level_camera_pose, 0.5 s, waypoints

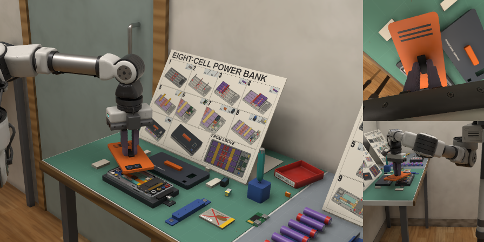R -120 543 1107, 0 100 1, 92 0 39, 15. Base. Camera 1466, 1 38 92, 100 -3 0
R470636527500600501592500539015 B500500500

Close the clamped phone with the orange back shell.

R478640510500600500568500574000 B499500500
